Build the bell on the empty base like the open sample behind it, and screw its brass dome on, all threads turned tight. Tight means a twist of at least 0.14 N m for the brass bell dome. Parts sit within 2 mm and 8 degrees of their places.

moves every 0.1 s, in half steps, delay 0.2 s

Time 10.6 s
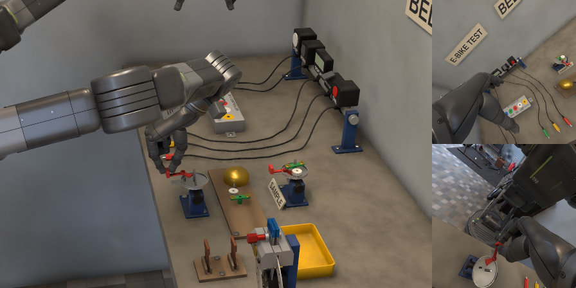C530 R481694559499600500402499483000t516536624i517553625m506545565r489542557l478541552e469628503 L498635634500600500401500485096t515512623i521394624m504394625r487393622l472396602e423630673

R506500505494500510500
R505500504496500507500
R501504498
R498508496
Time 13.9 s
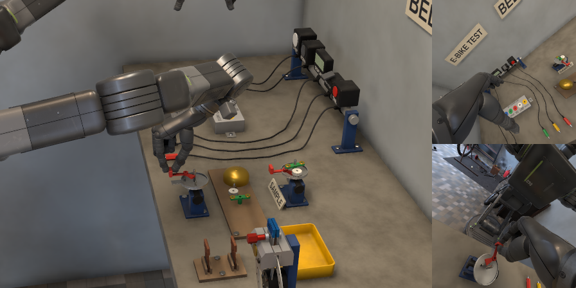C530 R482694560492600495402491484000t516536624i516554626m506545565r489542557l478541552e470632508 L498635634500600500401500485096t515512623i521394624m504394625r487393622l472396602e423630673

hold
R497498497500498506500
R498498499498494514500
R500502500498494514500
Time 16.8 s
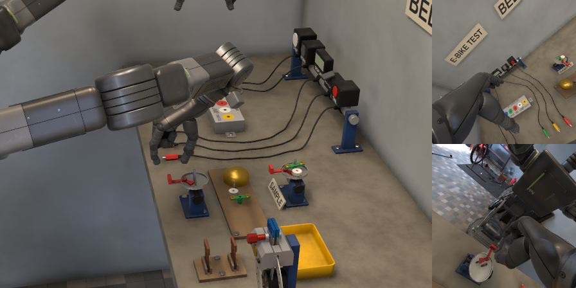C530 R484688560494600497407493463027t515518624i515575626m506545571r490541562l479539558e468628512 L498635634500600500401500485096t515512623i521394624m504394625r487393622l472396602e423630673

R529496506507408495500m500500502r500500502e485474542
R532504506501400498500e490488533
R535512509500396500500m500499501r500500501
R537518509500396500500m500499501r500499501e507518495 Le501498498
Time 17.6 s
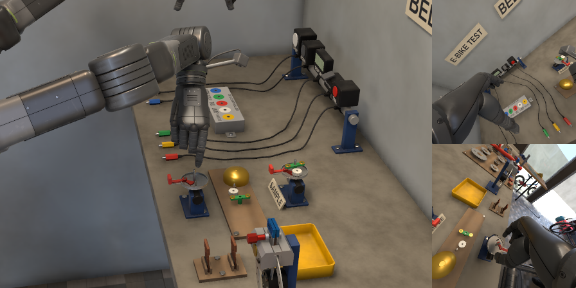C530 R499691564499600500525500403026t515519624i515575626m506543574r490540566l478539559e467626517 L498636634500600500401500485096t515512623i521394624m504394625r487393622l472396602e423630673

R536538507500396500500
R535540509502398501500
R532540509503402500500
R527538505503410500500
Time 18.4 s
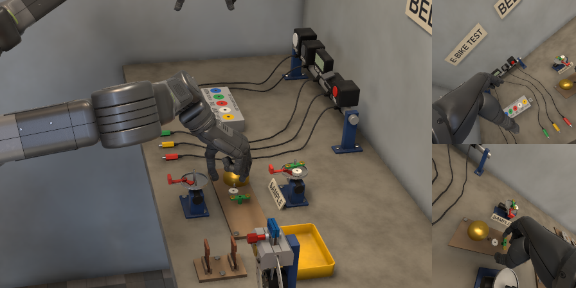C530 R514706569500600499600500508026t515519624i515575626m506543574r490540566l478539559e470632493 L498635634500600500401500485096t515512623i521394624m504394625r487393622l472396602e423630673

R501506498500490500500
hold
hold
hold
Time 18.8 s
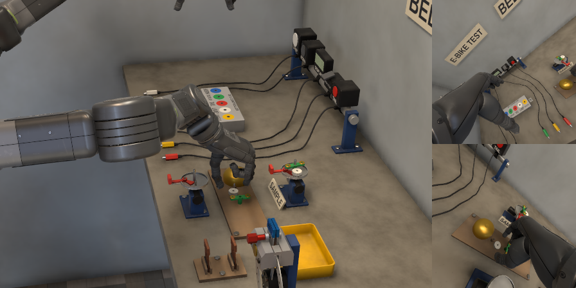C530 R516709569500600499597500523026t515519624i515575626m506543574r490540566l478539559e470634491 L498635634500600500401500485096t515512623i521394624m504394625r487393622l472396602e423630673

hold
R500506500502500501500t500505500i500494500
R500516503
R500520503i500494500e502508510
R499518502t500504500i500494500
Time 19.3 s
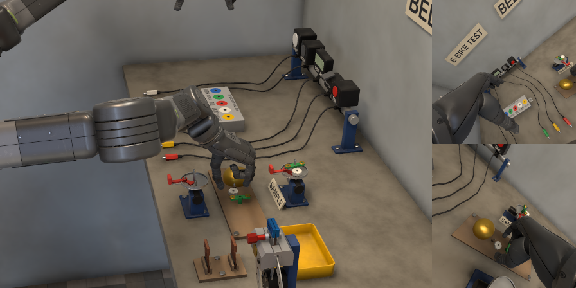C530 R516711570500600500597500523020t515522624i515571626m506543574r490540566l478539559e470635492 L498635634500600500401500485096t515512623i521394624m504394625r487393622l472396602e423630673

R497512500i500494500
R497506497t500504500i500494500
Rt500504500i501493500
Rt500504500i501493500
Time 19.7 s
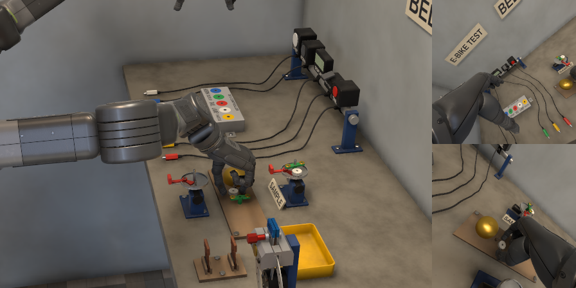C530 R516714570500600500597500523013t515526624i515565626m506543574r490540566l478539559e470636493 L498635634500600500401500485096t515512623i521394624m504394625r487393622l472396602e423629673

Rt500504500i501493499
Rt500504500i501494499
Rt500504499i501494498m500500499
Rt500508498i501492497m500500497r500500497l501501498
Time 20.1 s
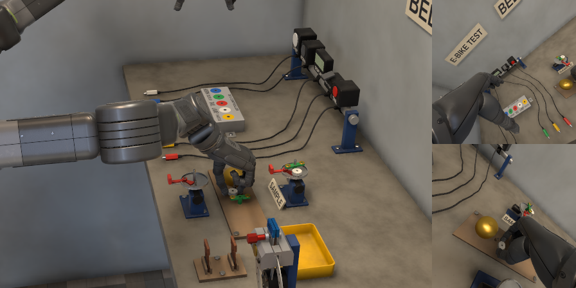C530 R516714570500600500597500523008t515529625i516560626m506543574r490540566l478539559e470636493 L498635634500600500401500485096t515512623i521394624m504394625r487393622l472396602e423629673

hold
Rt501509498i501492498m500500497r500500497l501500497
Rt501508498m500500497r500500497l500500498
Rm500500497l500500498
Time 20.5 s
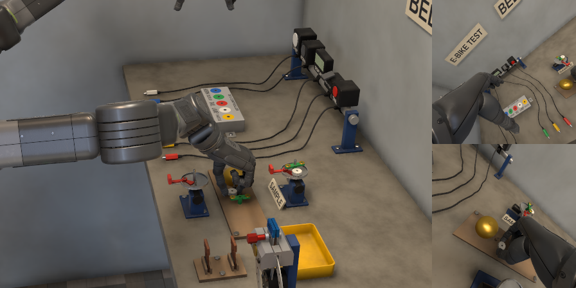C530 R516714570500600500597500523007t515529625i516559626m506544571r490540563l479539557e470636493 L498635634500600500401500485096t515512623i521394624m504394625r487393622l472396602e423629673

Rm500500497r500500497l500500498
R497490497
R495478496m500500497r500501498l501501498
R489460491
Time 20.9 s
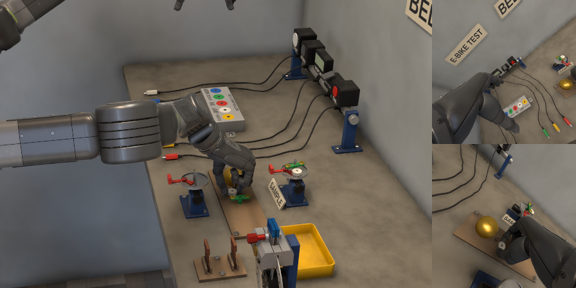C530 R516713570500600500597500523007t515529624i516559626m506544568r490540560l479539554e470636492 L498635634500600500401500485096t515512623i521394624m504394625r487393622l472396602e423629673

R479448484
R473436479m500501498r500501499l500501499
R467432477500502500500
R463432473
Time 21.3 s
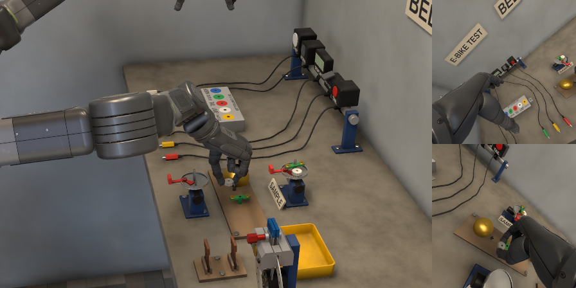C530 R511701566500600500597500523008t515529624i516559626m507544565r490541558l479541553e468630488 L498635634500600500401500485096t515512623i521394624m504394625r487393622l472396602e423629673

R460438470t502508498r500501499
R461458472
R463478473500502500500
R466502475e490492475
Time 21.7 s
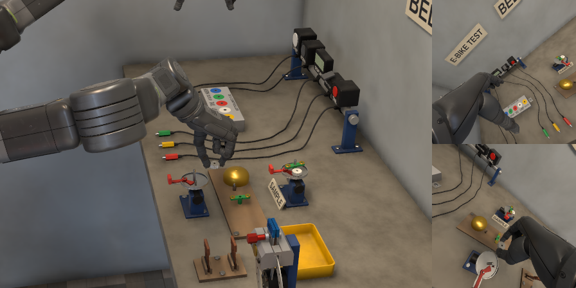C530 R503690561500600500597500522008t516529624i516559626m507545564r490542558l479541553e464622480 L498635634500600500401500485096t515512623i521394624m504394625r487393622l472396602e423629673

R469520478e495500485
R478524483
R485522490
R491512495
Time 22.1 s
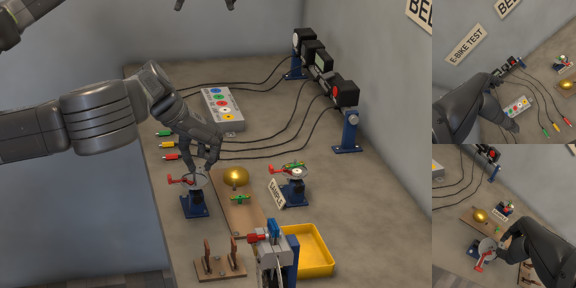C530 R498694557500600500598500521008t516529624i516559626m507545564r490542558l479541553e462622476 L498635634500600500401500485096t515512623i521394624m504394625r487393622l472396602e423630673

hold
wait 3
R499498502498500499500
R497500503494500498500
R497502503493500499500
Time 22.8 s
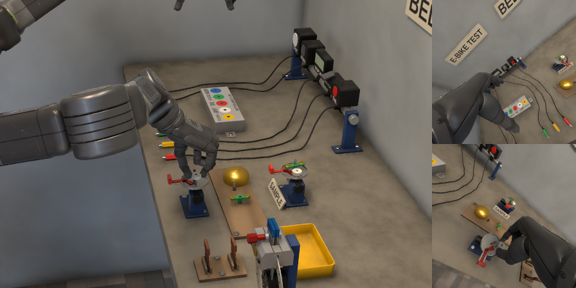C530 R497695557500600500598500522008t516529624i516559626m507545564r490542558l479541553e463623476 L498635634500600500401500485096t515512623i521394624m504394625r487393622l472396602e423630673

R497504503496500499500
R498508499
R498510499
R498508499
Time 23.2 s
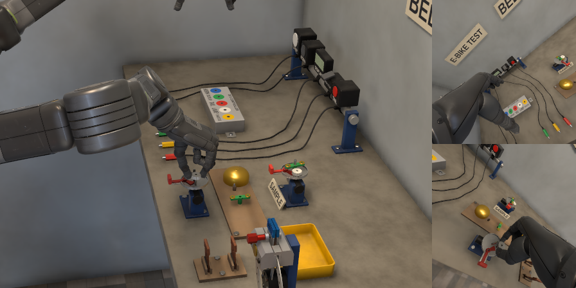C530 R497696557501600496598500522008t516529624i516559626m507545564r490542557l479541553e463622478 L498635634500600500401500485096t515512623i521394624m504394625r487393622l472396602e423630673

R498508499
R498506499
Rt500508498
hold
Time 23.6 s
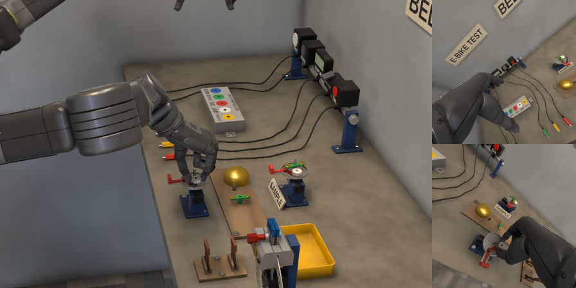C530 R497699557501600496598500522008t516529624i516559626m507545564r490542557l479541553e464624479 L498635634500600500401500485096t515512623i521394624m504394625r487393622l472396602e423630673

hold
hold
Rt500506498i501494498
Rt500502500i500498500
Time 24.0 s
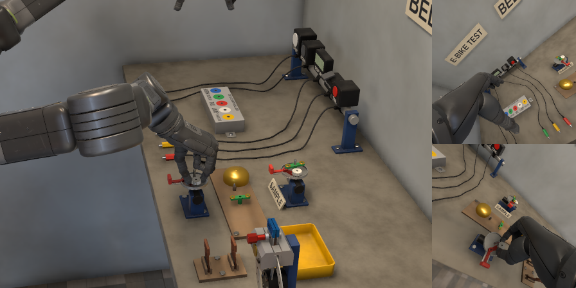C530 R497699557501600496598500522008t516529624i516559626m507545564r490542557l479541553e464624479 L498635634500600500401500485096t515512623i521394624m504394625r487393622l472396602e423630673

Rt500499500i500501500
Rt500499500i500501500
Rt500498500i500502500
R497494497t500498500i499503500
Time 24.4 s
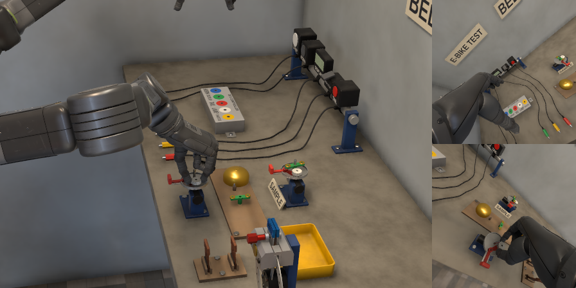C530 R497699557501600496598500522010t515527625i516560626m507545564r490542557l479541553e464624479 L498635634500600500401500485096t515512623i521394624m504394625r487393622l472396602e423630673

R497482497t500495500i499507500m500500502r500500501l500499501
R500468500t500490500i499513499m500499505r500500503
R510458501t500486500i500516499m500500504r500499504l501497503
R521456503t500484500i500517500m500499506l501498503
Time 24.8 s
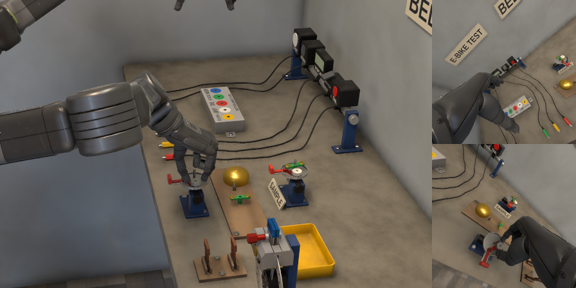C530 R497695557501600496598500522019t515522625i515567626m507544567r490542559l478541553e463622478 L498635634500600500401500485096t515512623i521394624m504394625r487393622l472396602e423630673

R537470506502500501500t500489500i500512500m500499505l501498503
R550492509504500501500t500496500r500500502l500500502
R559522511m500500502l500500502
R562544511503502500500r500500502e520532528
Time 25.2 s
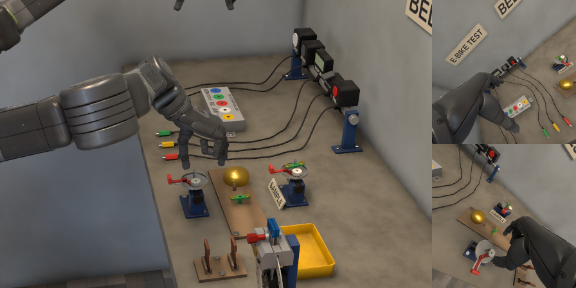C530 R503689558501600497598500521041t515508625i515584626m507543573r490541562l479538556e463621479 L498635634500600500401500485096t515512623i521394624m504394625r487393622l472396602e423630673

R557554510503502500500t500501500r500500502l500500501e519536527
R546554508503500500500l500500501e517538523
R529550504r500500502
R514540502r500499501l500501501
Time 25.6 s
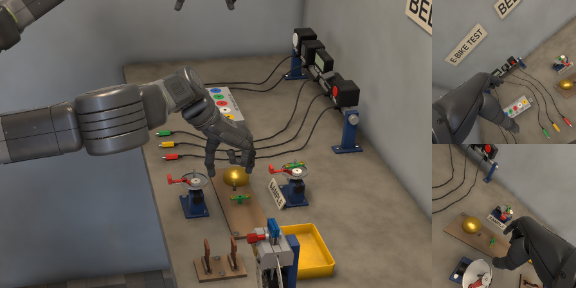C530 R516699561500600499598500521041t515509625i515585626m507543574r490541564l479538558e467629485 L498636634500600500401500485096t515512623i521394624m504394625r487393622l472396602e423629673

R503528500501500498500
R500518497
R498508499
hold
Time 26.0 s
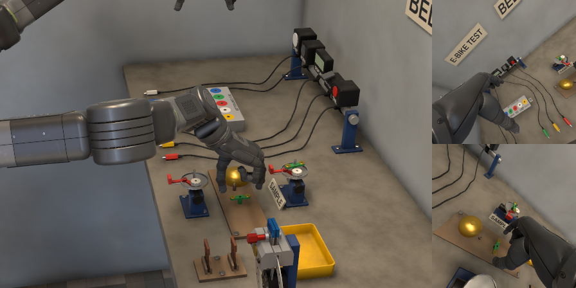C530 R519708562500600500598500521040t515509625i515585626m507543574r490540566l479539559e469633486 L498635634500600500401500485096t515512623i521394624m504394625r487393622l472396602e423629673

hold
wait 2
R497504497t500504500i500495500
R497512497
R498516499500502500500i500495500
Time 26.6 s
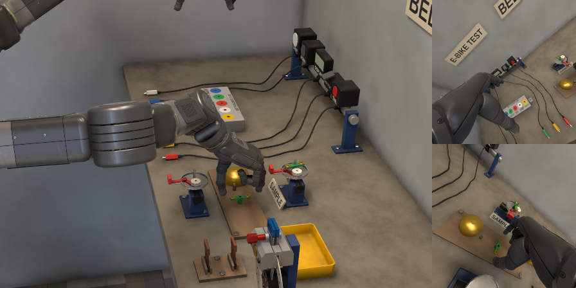C530 R520708562500600500598500521040t515509625i515585626m507543574r490540566l479539559e469634486 L498635634500600500401500485096t515512623i521394624m504394625r487393622l472396602e423629673

R498514499t500503500i500495500
R498510499t500503500i500495500
R498504499t500503500i500495500
Rt500504500i500495500
